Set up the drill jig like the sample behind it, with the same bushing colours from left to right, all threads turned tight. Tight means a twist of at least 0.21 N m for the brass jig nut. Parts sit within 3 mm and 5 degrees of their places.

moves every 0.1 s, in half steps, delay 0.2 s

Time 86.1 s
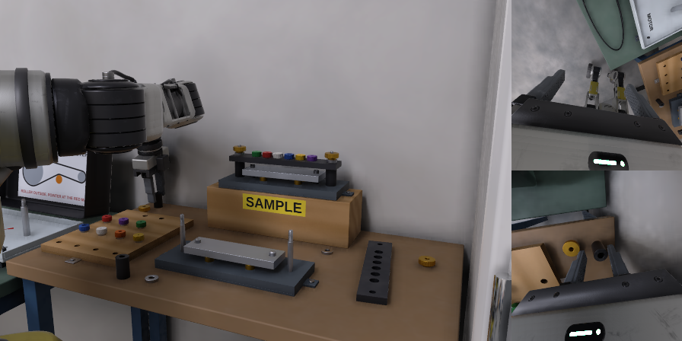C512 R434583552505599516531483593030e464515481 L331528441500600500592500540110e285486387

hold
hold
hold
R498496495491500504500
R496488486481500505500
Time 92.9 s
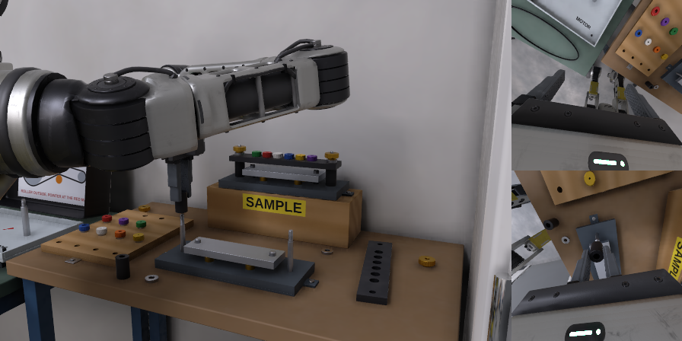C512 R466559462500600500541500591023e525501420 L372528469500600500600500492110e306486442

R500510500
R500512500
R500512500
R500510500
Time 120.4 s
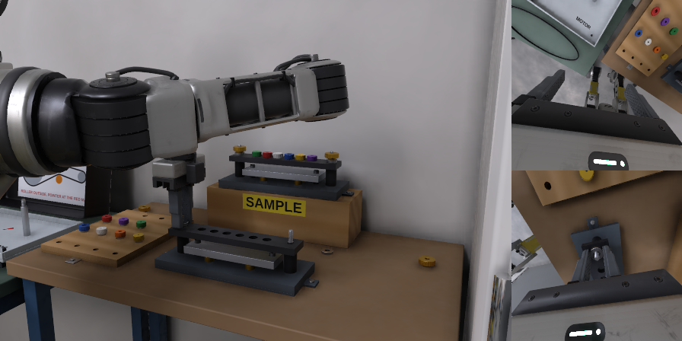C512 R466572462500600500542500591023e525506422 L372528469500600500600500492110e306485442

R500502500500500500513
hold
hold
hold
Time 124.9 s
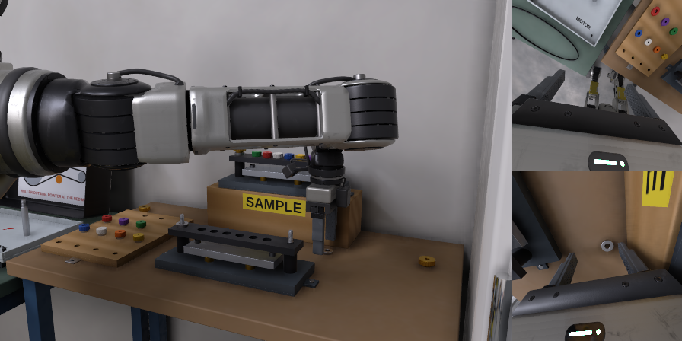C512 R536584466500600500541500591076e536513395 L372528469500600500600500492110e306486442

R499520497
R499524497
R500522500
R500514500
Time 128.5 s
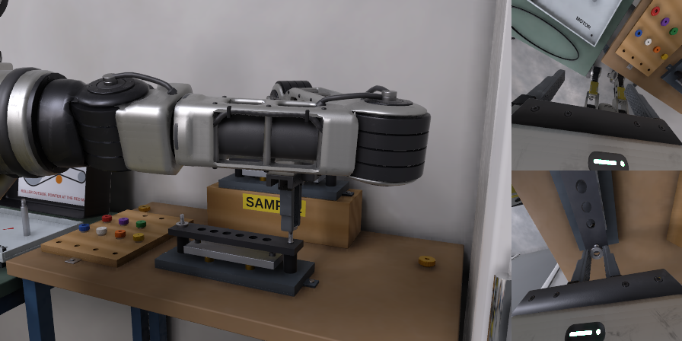C512 R517565439500600500541500591023e536517369 L372528469500600500600500492110e306486442

R500512500
R500510500
R500510500
R500512500
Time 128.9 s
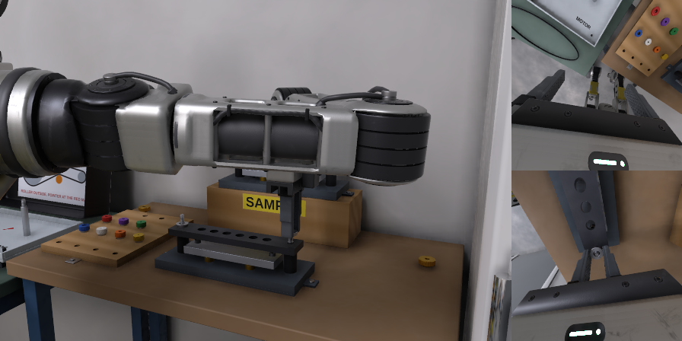C512 R517568439500600500541500591023e536517369 L372528469500600500600500492110e306486442

R500512500
R500512500
R500512500
R500508500
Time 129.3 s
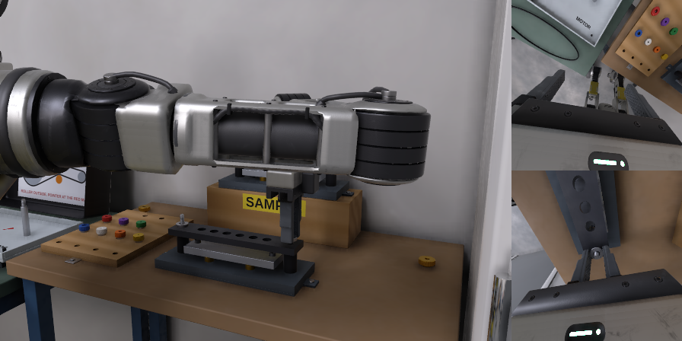C512 R517571439500600500541500591023e536517369 L372528469500600500600500492110e306486442

hold
hold
R500502500500500500513
hold
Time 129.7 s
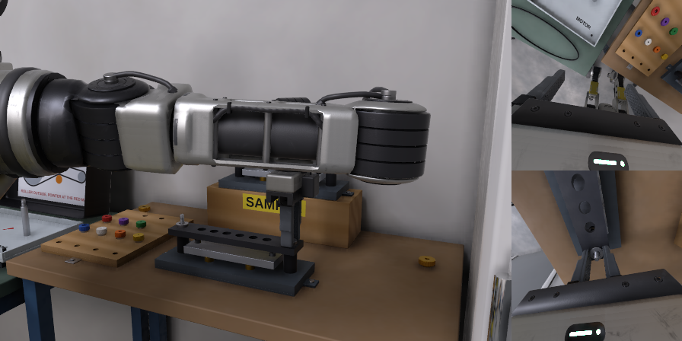C512 R517572439500600500541500591023e536517369 L372528468500600500600500492110e306486442

hold
hold
R500494500
R496470503
R482448513500500500503
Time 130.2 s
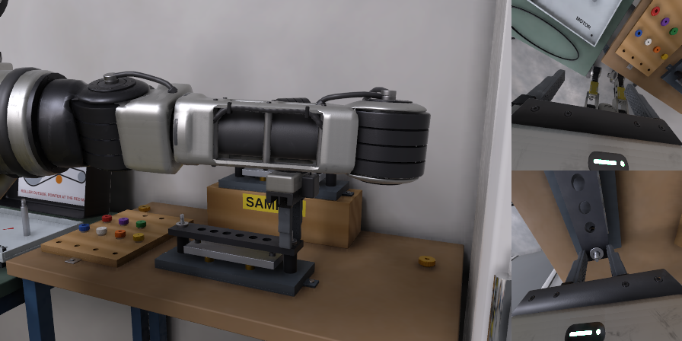C512 R517572439500600500541500591036e536517369 L372528469500600500600500492110e306486442

R447448537
R418466562
R400492577
R394510580e485462631
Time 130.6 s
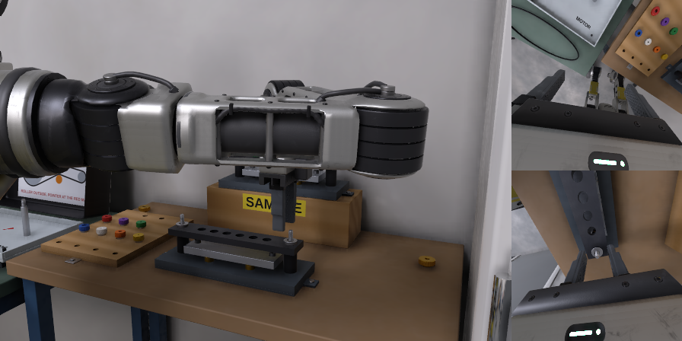C512 R514565440500600500541500591039e537515375 L372528468500600500600500492110e306486442

R390518579e470460632
R392518580
R392518580
R391518581
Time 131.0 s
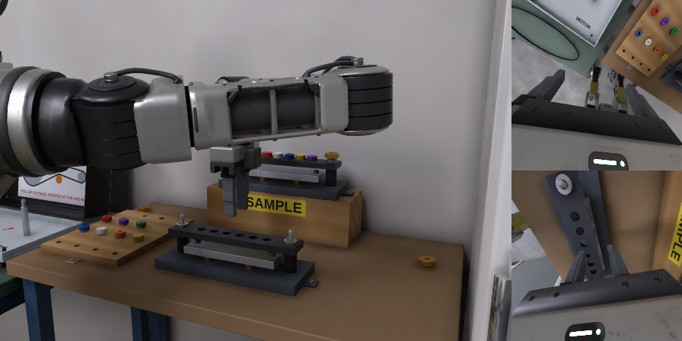C512 R490564459500600499541500591039e534507402 L372528469500600500600500492110e306485442

R391518581
R393518582
R393520582
R394520580e397504582
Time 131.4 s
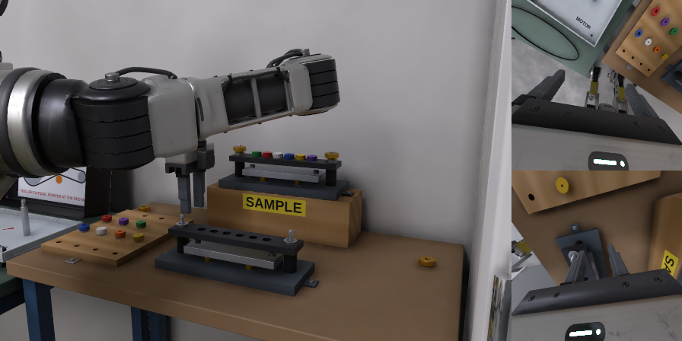C512 R470568473500600499541500591039e520504428 L372528469500600500600500492110e306486442

R400522577
R415526567
R443534544
R473534524
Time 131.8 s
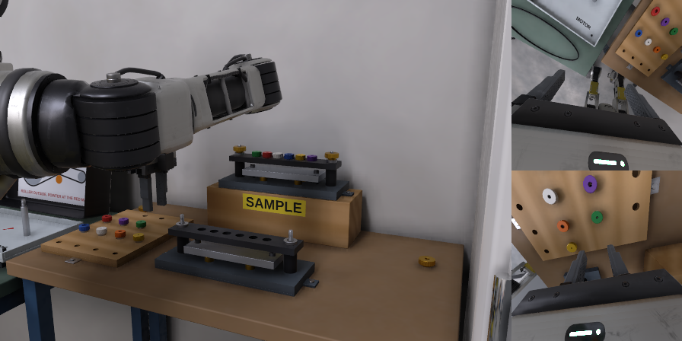C512 R444572492500600499541501591039e498505446 L372528469500600500600500492110e306486442

R493520512
R500506504
hold
hold
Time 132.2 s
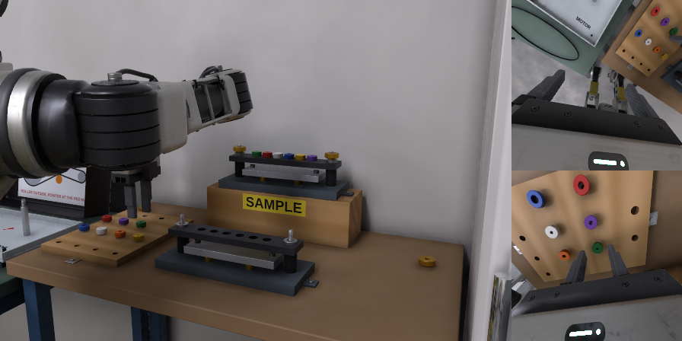C512 R436578498500600500541500591039e488509451 L372528469500600500600500492110e306486442

hold
R503512499
R504524500
R503530499
R502526501
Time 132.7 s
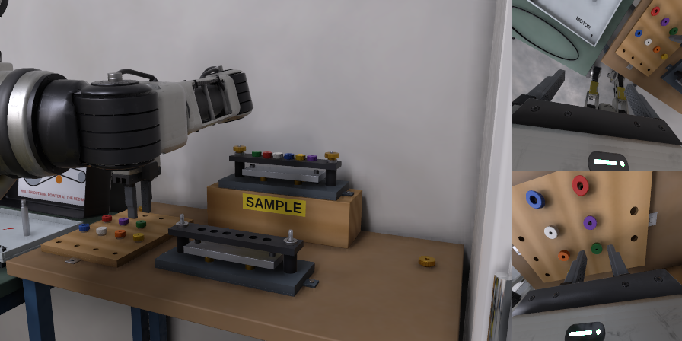C512 R436579498500600500541500591039e489510451 L372528468500600500600500492110e306486442

R500518500
hold
R500502500
R500500500500500500461
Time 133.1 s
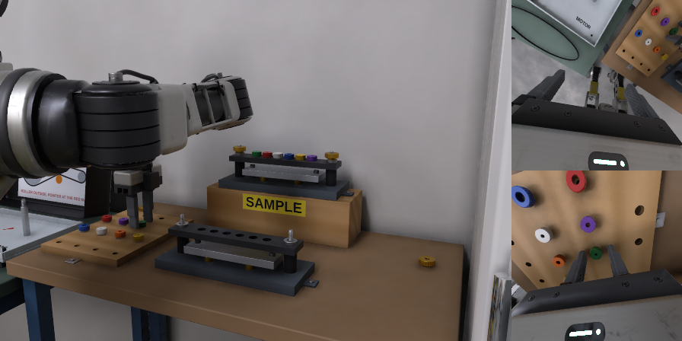C512 R437584498500600500541500591039e488513451 L372528469500600500600500492110e306486442

hold
hold
hold
hold
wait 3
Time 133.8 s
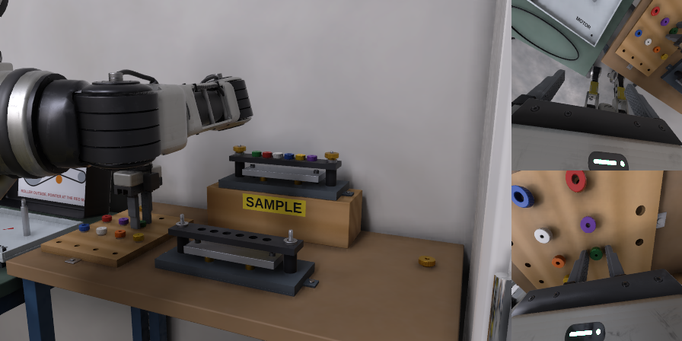C512 R437585498500600500541500591021e488513451 L372528469500600500600500492110e306486442

R500500500
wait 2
R500476500
R505448496
R518418480
R535408462
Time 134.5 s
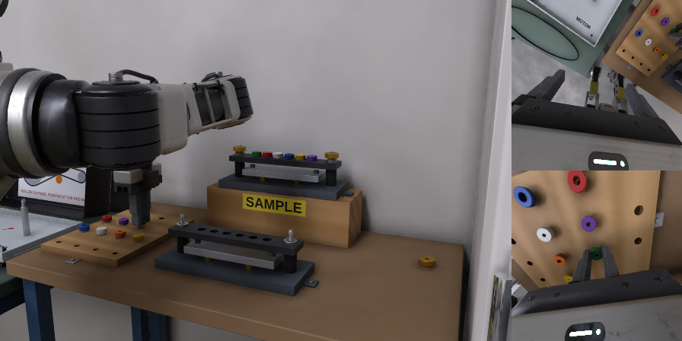C512 R437583498500600500541500591021e489512451 L372528469500600500600500492110e306486442

R559424439
R580454418
R589474410
R588478407e591488418
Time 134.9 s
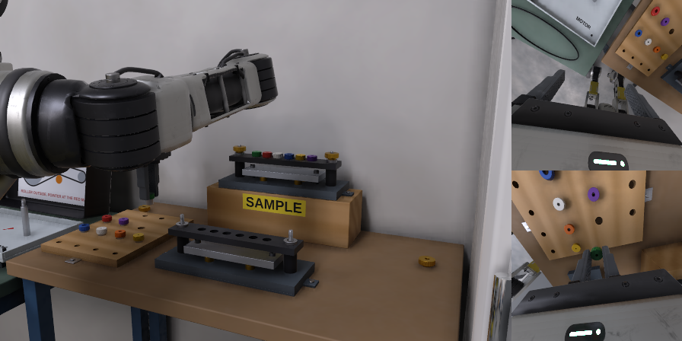C512 R444566491500600501541499591021e499503445 L372528469500600500600500492110e306486442

R589478405e586490406
R588482407
R580504418
R565524433
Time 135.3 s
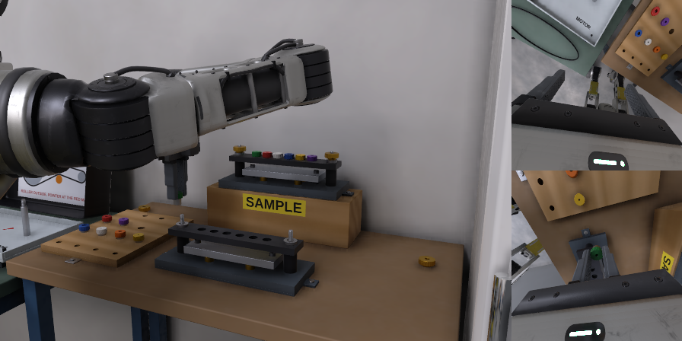C512 R465560469500600501541499591021e520500427 L372528469500600500600500492110e306486442

R539536458
R514536483
R502524497
hold
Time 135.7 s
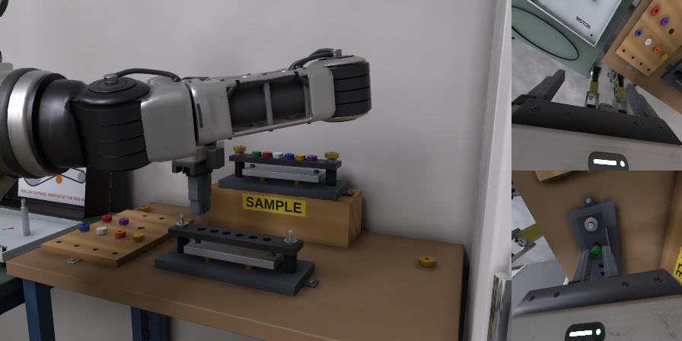C512 R476565457500600500541500591021e531505411 L372528468500600500600500492110e306486442

hold
hold
R501502503
R501504503
R500506500
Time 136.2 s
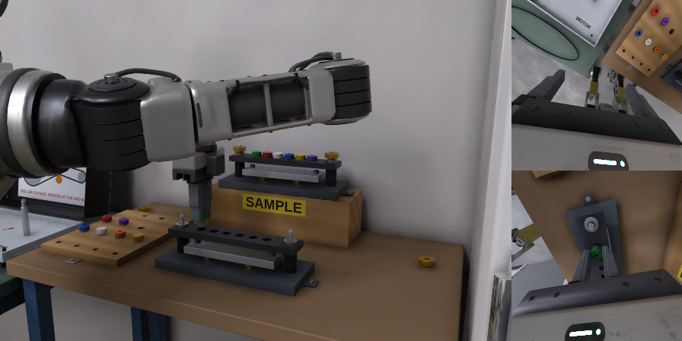C512 R476567457500600500541500591021e531506411 L372528469500600500600500492110e306486442

R500510500
R500512500
R500512500
R500510500
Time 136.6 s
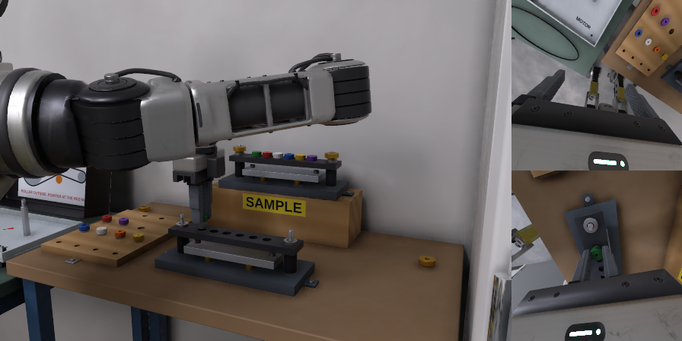C512 R476568457500600500541500591021e531506411 L372528469500600500600500492110e306486442

R500510500
R500512500
R500512500
hold
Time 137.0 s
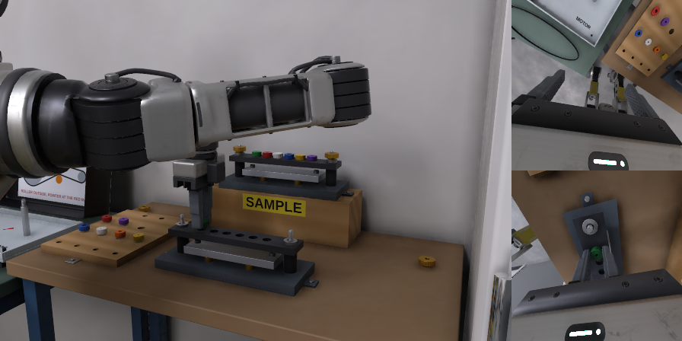C512 R476571457500600500541500591021e531507411 L372528469500600500600500492110e306486442

R500502500
hold
hold
R500502500500500500513
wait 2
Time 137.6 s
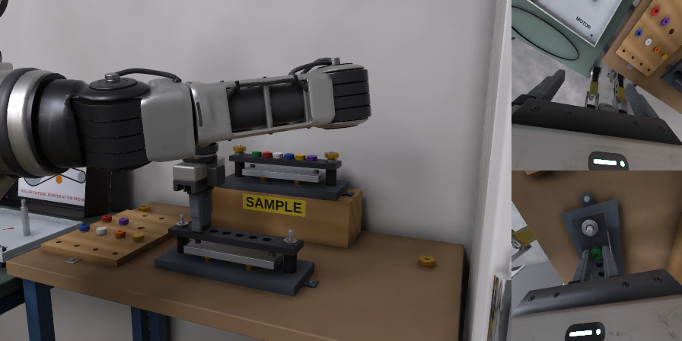C512 R476572457500600500541500591021e531508411 L372528468500600500600500492110e306486442

hold
R500490500
R496468503
R480452516500500500504
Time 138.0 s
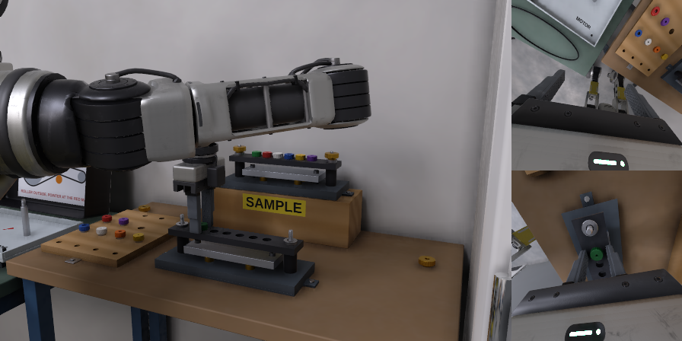C512 R476572457500600500541500591034e531508411 L372528469500600500600500492110e306486442

R449454543500496500500e464466560
R423472565500488500500
R408500575500480500500
R404520577500474500500
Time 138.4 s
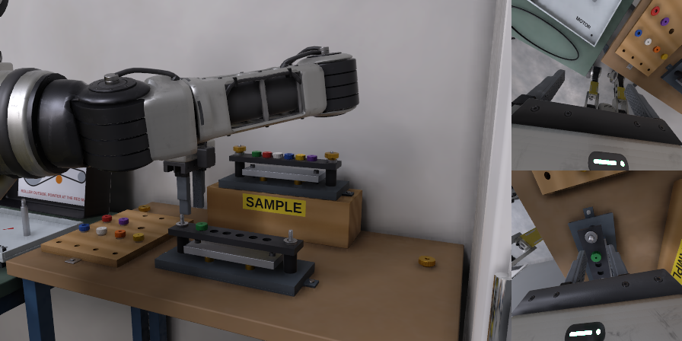C512 R469563463500600500539500592038e527504417 L372528468500600500600500492110e306486442

R403526581500470500500
R403526581502470501500
R403526581502470501500
R404526582502470501500
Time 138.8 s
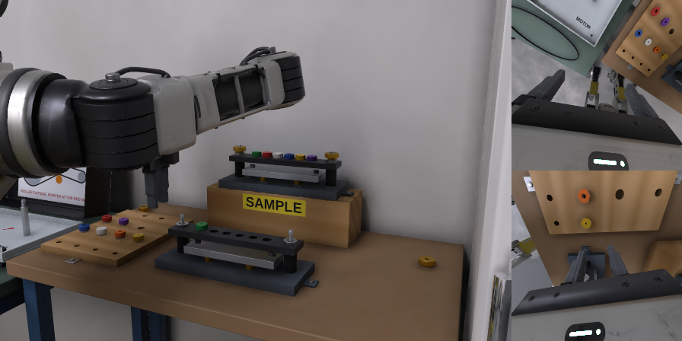C512 R449567480501600499521501598038e510502438 L372528469500600500600500492110e306486442

R403526581502470501500
R406526578502472501500
R414526573502478501500
R429524561502486501500
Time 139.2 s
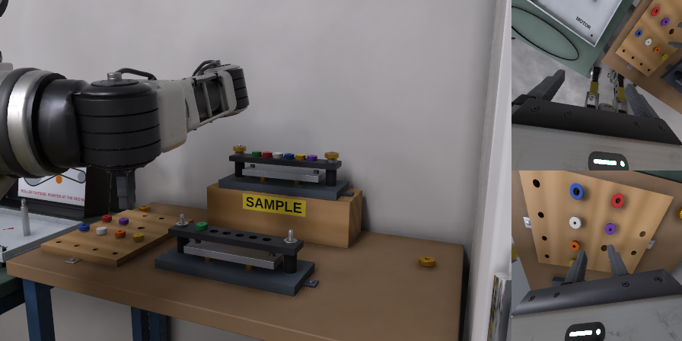C512 R428572497500600500499500600038e487507451 L372528469500600500600500492110e306486442

R451524544
R472520526
hold
R500502504
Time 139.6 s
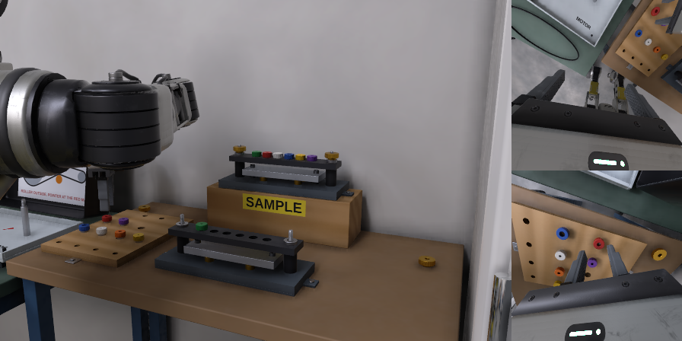C512 R415577507500600500491500600038e465513456 L372528469500600500600500492110e306486442

hold
hold
R500514500
R502526501
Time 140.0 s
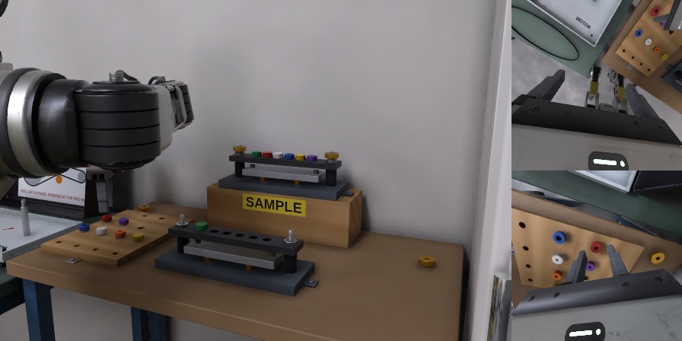C512 R414578509500600500491500600038e462514456 L372528469500600500600500492110e306486442

R503530499
R500526500
R500518500
hold
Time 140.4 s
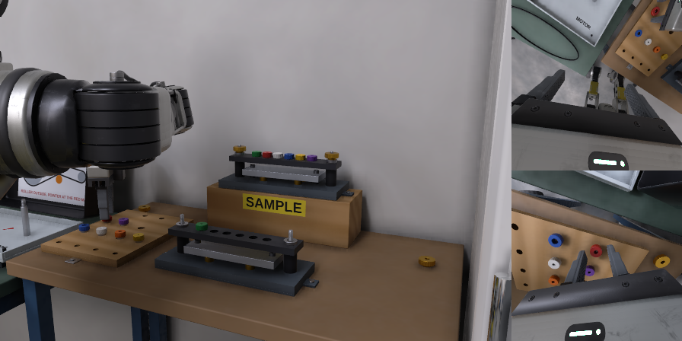C512 R414583509500600500491500600038e462516456 L372528469500600500600500492110e306486442

R500502500
R500500500500500500462
hold
R500500500
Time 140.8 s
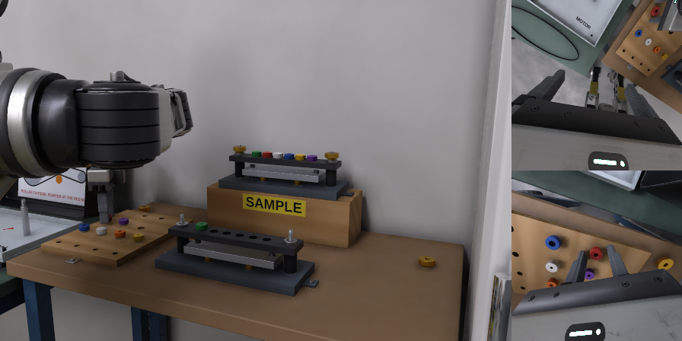C512 R414585509500600500491500600038e462518456 L372528469500600500600500492110e306486442

hold
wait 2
R500474500
R505446496
R523418483
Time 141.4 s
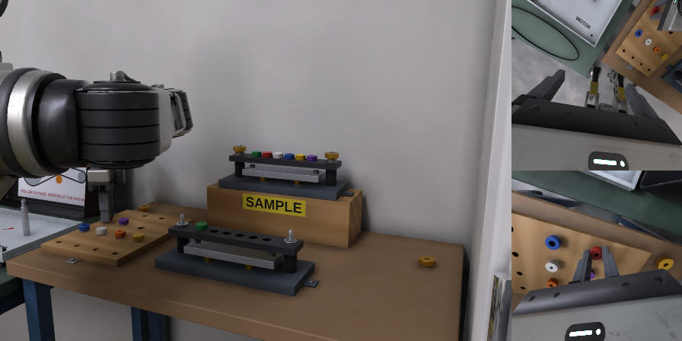C512 R414584509500600500491500600021e462518456 L372528469500600500600500492110e306486442

R545410463498502499500e573438492
R573430442498510499500
R594462426498520499500
R605482419497526501500
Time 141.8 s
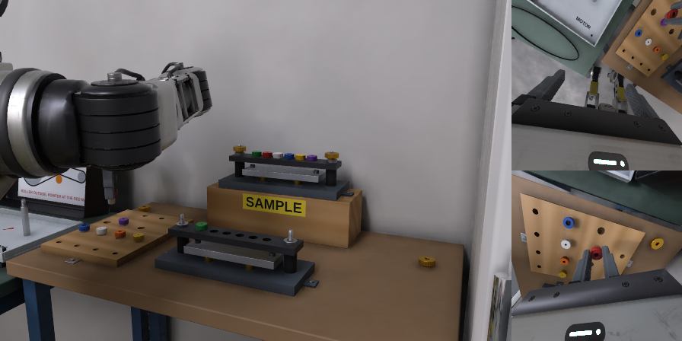C512 R420568504500600501492499600021e470508455 L372528469500600500600500492110e306486442

R606486417497528501500
R604486416498528499500
R603486418498528499500
R604486416498530499500e599490416
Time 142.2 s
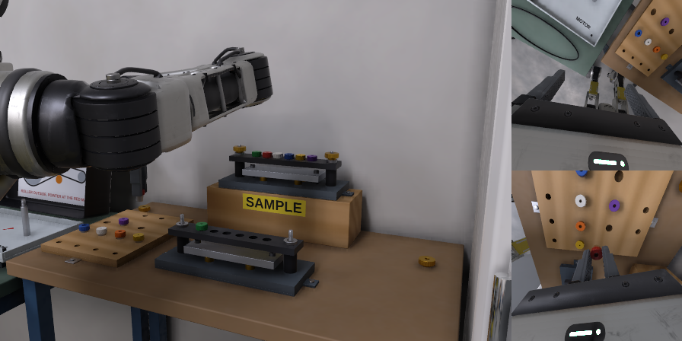C512 R442563487500600500511500599021e497502446 L372528469500600500600500492110e306486442

R606486417498530499500e595494404
R604486416498528499500e585504396
R602492419498526499500e578516388
R593510428498518499500e560524396
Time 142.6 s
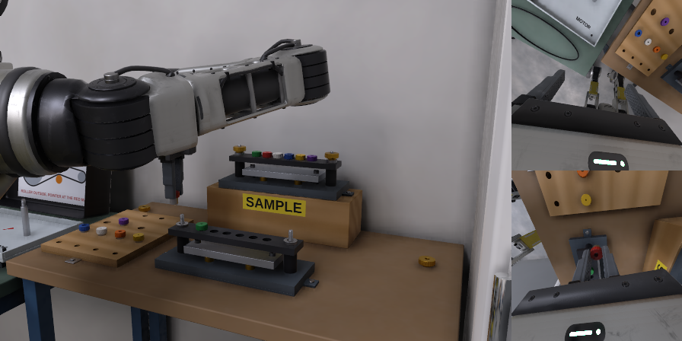C512 R464560469500600501531499595021e519500428 L372528469500600500600500492110e306486442

R577528440498510499500
R545538463
R518538485
R504524497
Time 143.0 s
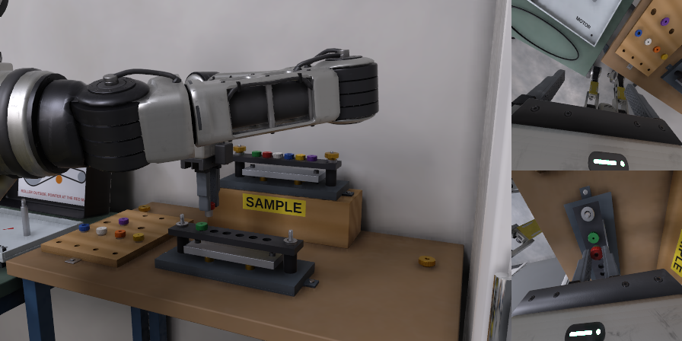C512 R481563455500600500542500591021e532505407 L372528468500600500600500492110e306486442

hold
R500500500
hold
hold
R500502500
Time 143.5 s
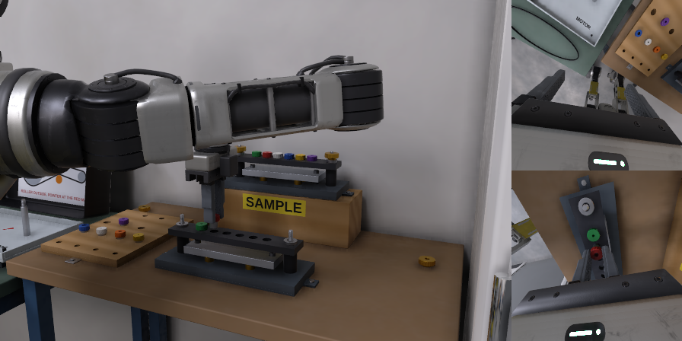C512 R482567454500600500542500591021e533507404 L372528469500600500600500492110e306486442

R502504501
R502508501
R500510500
R500512500
R500512500
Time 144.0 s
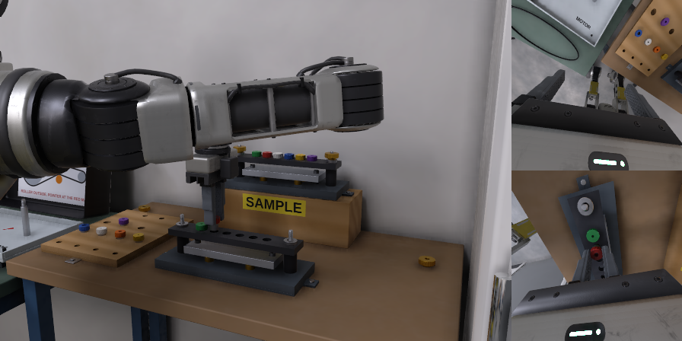C512 R482568454500600500542500591021e533508404 L372528469500600500600500492110e306486442

R500512500
R500512500
R500510500
R500510500
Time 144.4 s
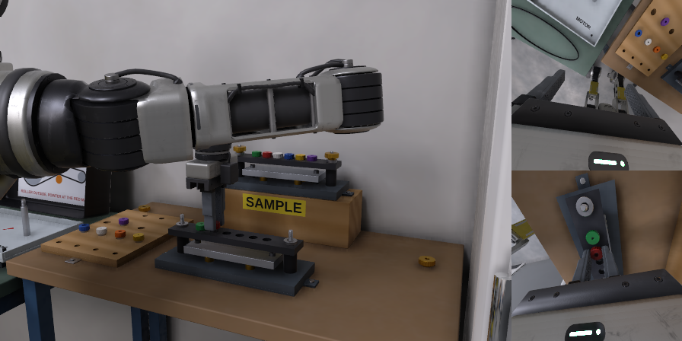C512 R482571454500600500542500591021e533508404 L372528469500600500600500492110e306486442

hold
hold
hold
R500502500499500502513
hold
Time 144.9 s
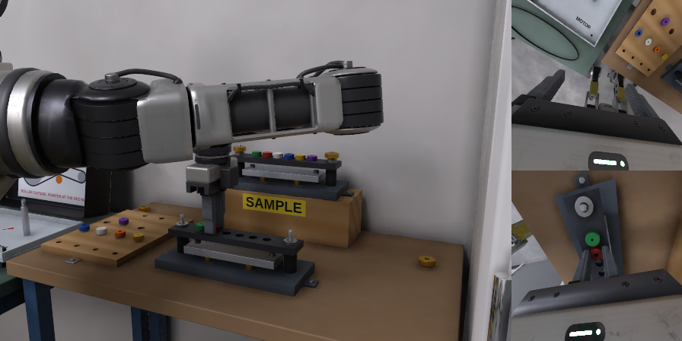C512 R482572454501600500542500591021e533509404 L372528468500600500600500492110e306486442

hold
hold
R497488501
R491464504
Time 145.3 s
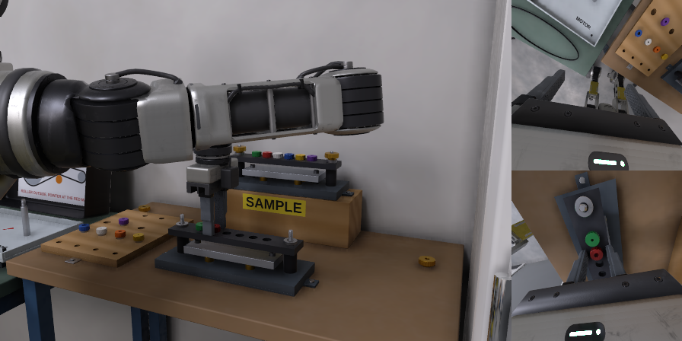C512 R482572454500600500542500591034e533509404 L372528469500600500600500492110e306486442

R464458519500500500504
R426474539e465470579
R396498552500500500500e442470609
R386514558
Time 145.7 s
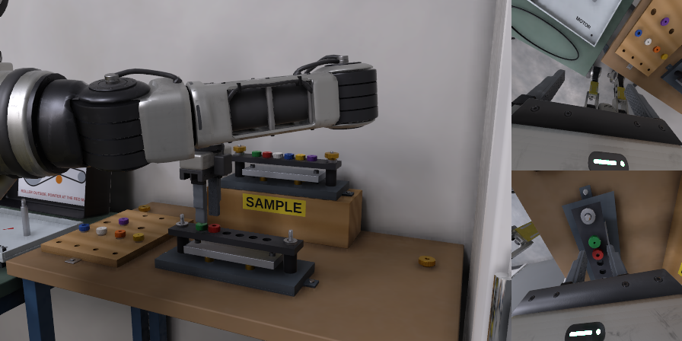C512 R479567456500600500542500591037e532507407 L372528468500600500600500492110e306486442

R383522559
R383524559
R383524559
R383524559
